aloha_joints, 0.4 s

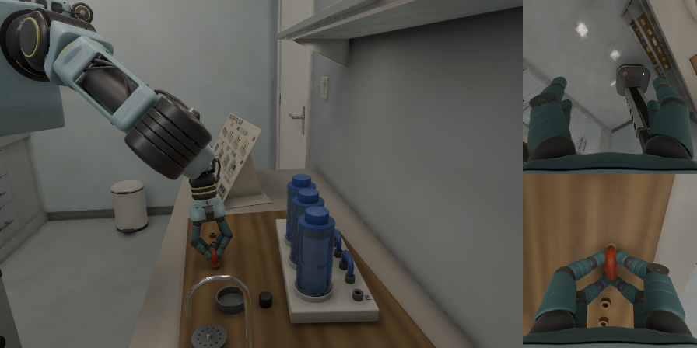R joints -11 65 -28 119 41 -83 -97, 280 -357 39, -9 -20 -98, -75 66 -7, 8, tips 18 -11 129, 19 13 130, -19 5 130, -19 -4 129. L joints -23 130 27 103 -55 80 -63, 448 319 405, 0 0 -100, 0 -100 0, 112, tips 19 66 131, 19 -66 131, -19 -66 131, -19 66 131. Torso joints 831. Base. Camera -249 -842 470, 79 52 -32, 55 -84 0
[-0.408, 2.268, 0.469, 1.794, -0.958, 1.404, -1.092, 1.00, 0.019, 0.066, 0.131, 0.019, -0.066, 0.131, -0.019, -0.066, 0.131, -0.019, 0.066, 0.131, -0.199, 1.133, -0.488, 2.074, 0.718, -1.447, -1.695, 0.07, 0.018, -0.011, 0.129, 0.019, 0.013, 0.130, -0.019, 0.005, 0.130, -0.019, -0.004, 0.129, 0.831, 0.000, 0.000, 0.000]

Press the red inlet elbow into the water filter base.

[-0.404, 2.267, 0.469, 1.796, -0.958, 1.407, -1.092, 1.00, 0.019, 0.066, 0.131, 0.019, -0.066, 0.131, -0.019, -0.066, 0.131, -0.019, 0.066, 0.131, 0.103, 1.349, -0.826, 2.146, 0.870, -1.337, -1.569, 0.00, 0.018, 0.016, 0.113, 0.019, -0.028, 0.099, -0.019, -0.032, 0.097, -0.019, 0.033, 0.097, 0.831, 0.000, 0.000, 0.000]
